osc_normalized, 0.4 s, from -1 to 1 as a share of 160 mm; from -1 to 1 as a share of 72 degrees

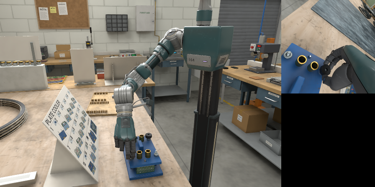R 612 41 86, 0 0 -100, 63 78 0, 20, tips 13 31 123, 24 67 125, 6 65 125, -10 40 62, -21 39 56. Base. Camera 1042 529 545, -67 -67 -32, -71 71 0

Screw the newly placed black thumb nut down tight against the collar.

[-0.007, 0.001, -0.009, 0.004, -0.003, -0.421, 0.91, 0.005, 0.009, -0.001, 0.002, -0.002, 0.006, 0.003, -0.006, -0.001, 0.001, -0.002, -0.016, -0.002, 0.000, -0.018, 0.000, 0.000, 0.000]
